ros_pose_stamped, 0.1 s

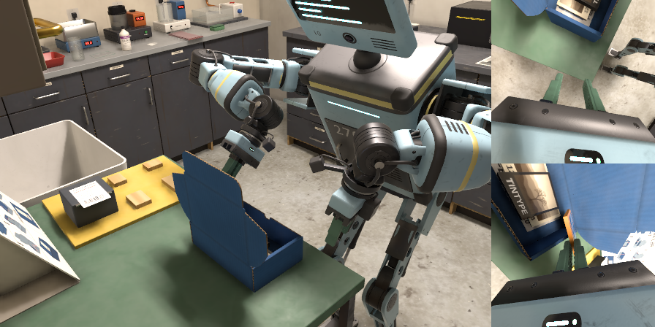R 550 -100 1001, 73 -1 -69, 69 0 73, 6. L 529 241 1022, 6 -27 -96, -99 -17 -2, 39. Base. Camera 1094 653 1562, -56 -68 -48, -75 66 -5
right_pose: {position: {x: 0.5497, y: -0.0995, z: 1.0013}, orientation: {x: 0.650, y: 0.649, z: 0.276, w: 0.284}}
right_gripper: {position: 0.0060}
left_pose: {position: {x: 0.5293, y: 0.2414, z: 1.0216}, orientation: {x: 0.756, y: -0.639, z: 0.111, w: 0.083}}
left_gripper: {position: 0.0392}
base: {forward: 0.0000, left: 0.0000, turn_left: 0.000}

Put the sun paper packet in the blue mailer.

right_pose: {position: {x: 0.5560, y: -0.0362, z: 1.0003}, orientation: {x: 0.649, y: 0.649, z: 0.278, w: 0.284}}
right_gripper: {position: 0.0000}
left_pose: {position: {x: 0.5295, y: 0.2416, z: 1.0222}, orientation: {x: 0.756, y: -0.639, z: 0.112, w: 0.082}}
